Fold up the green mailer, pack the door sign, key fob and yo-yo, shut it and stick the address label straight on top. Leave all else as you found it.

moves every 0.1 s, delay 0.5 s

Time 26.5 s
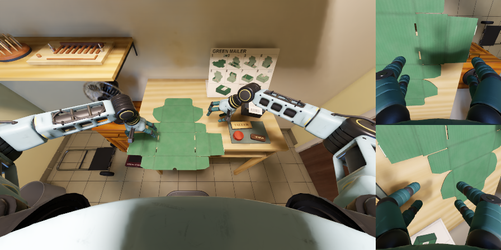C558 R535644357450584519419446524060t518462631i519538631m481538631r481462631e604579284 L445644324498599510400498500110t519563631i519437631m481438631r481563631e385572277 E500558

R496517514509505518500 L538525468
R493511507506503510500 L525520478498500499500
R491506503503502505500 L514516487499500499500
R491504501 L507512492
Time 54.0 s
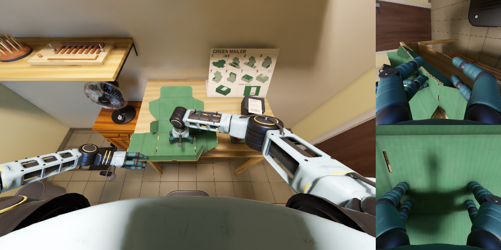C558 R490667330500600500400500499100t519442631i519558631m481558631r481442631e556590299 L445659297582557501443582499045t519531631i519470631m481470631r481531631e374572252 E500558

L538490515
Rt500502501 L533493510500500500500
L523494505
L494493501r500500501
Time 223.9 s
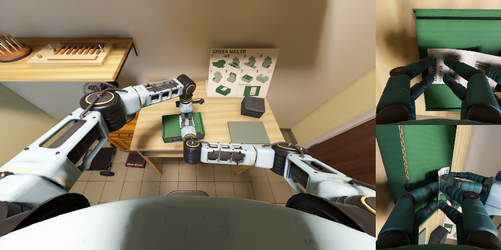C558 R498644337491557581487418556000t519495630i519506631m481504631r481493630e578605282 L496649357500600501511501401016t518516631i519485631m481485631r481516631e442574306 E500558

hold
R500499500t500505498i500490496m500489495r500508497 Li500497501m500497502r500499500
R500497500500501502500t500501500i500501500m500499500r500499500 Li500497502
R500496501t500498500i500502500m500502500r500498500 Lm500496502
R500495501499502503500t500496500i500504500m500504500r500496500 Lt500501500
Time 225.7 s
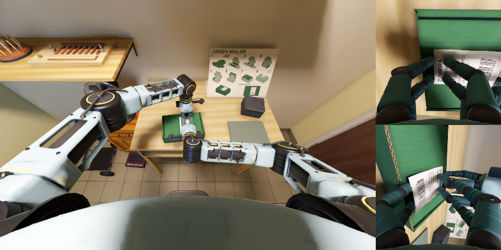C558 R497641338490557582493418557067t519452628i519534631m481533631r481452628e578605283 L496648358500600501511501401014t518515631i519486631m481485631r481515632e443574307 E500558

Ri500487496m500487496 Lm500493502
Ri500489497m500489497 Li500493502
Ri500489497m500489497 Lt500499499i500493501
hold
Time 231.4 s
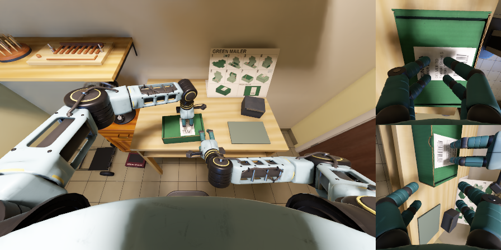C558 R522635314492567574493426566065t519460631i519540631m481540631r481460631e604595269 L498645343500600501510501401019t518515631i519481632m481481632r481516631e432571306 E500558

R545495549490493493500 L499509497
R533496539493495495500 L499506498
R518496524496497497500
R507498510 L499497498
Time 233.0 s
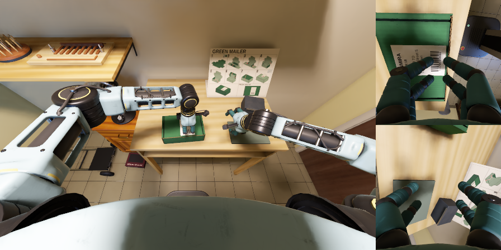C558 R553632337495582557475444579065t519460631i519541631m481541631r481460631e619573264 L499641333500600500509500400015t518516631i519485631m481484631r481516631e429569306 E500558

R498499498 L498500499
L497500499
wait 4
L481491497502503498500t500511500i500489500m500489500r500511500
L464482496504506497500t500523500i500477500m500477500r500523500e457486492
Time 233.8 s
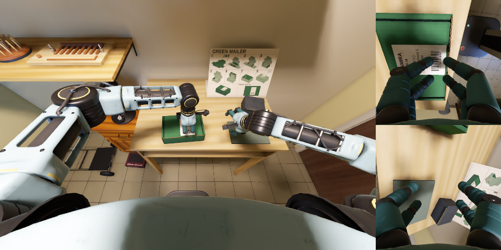C558 R553632337495582557475444579065t519460631i519541631m481541631r481460631e619573264 L498641333500600500509500400015t518516631i519485631m481484631r481516631e428569306 E500558

L449476495505509496500t500523500i500476500m500476500r500523500e443483486
L443476494505510496500e440482480
R498499498 L441478496505511496500t500507499
L441481497504511497500
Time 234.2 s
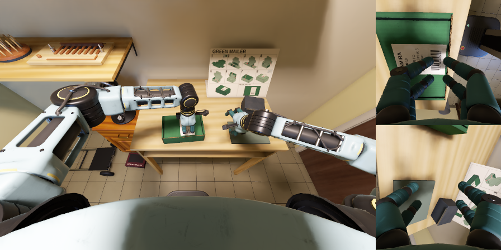C558 R553632337495582557475444579065t519460631i519541631m481541631r481460631e618573264 L497640333500600500509500400018t518517631i519483631m481483631r481517632e427569306 E500558

L442483500504511497500
L441485501503511498500
L440487502503511498500
L440488503503512499500
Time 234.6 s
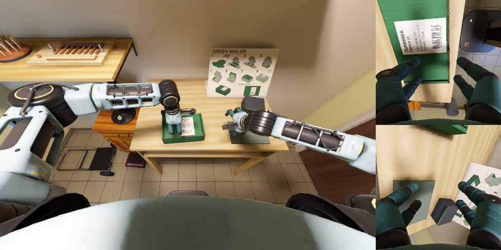C558 R553632337495582557475444579065t519460631i519541631m481541631r481460631e619573264 L480633332506600506498506400063t518540631i519461631m481461631r481539632e408563300 E500558

L439490503503512499500
L442492503503512499500e472493462
L457495501502509500500e481492473
L474497500e490494485
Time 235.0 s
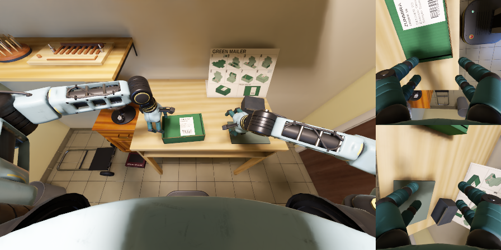C558 R553632337495582557475444579065t519460631i519541631m481541631r481460631e619573264 L461627333510599510486511402065t518541631i519460631m481460631r481540632e391560288 E500558

Re500499502 Le496499494
L497499500
hold
hold
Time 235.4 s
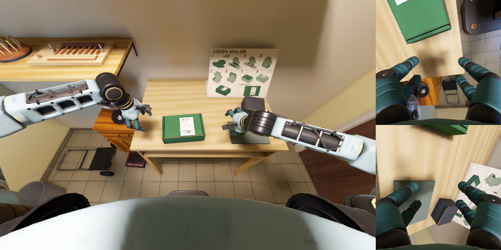C558 R553632337495582557475444579065t519460631i519541631m481541631r481460631e619573264 L443625334513598512473515405065t518541631i519460631m481460631r481540632e381558276 E500558

hold
hold
hold
hold
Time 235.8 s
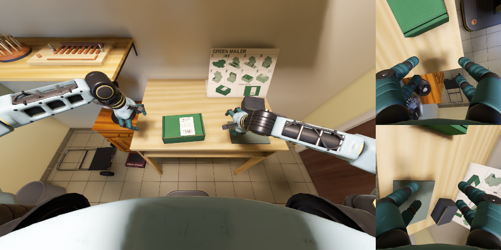C558 R553632337495582557475444579065t519460631i519541631m481541631r481460631e619573265 L440624334513599511472515405065t518541631i519460631m481460631r481540632e380558274 E500558

L501499499
hold
hold
hold
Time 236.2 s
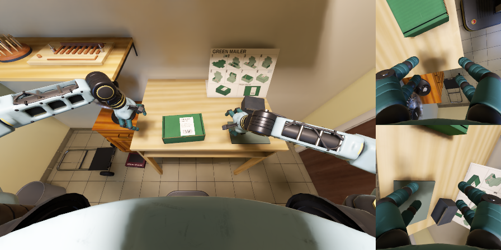C558 R553632337495582557475444579065t519460631i519541631m481541631r481460631e619573265 L440624334513599511472515405065t518541631i519460631m481460631r481540632e380558274 E500558

hold
hold
hold
hold
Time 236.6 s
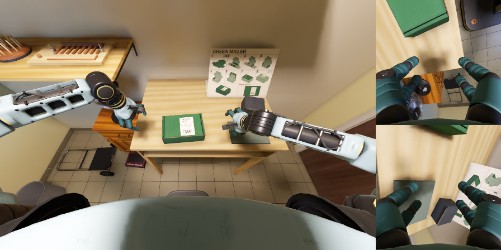C558 R553632337495582557475444579065t519460631i519541631m481541631r481460631e619573265 L440624334513599511472515405065t518541631i519460631m481460631r481540632e380558274 E500558

done
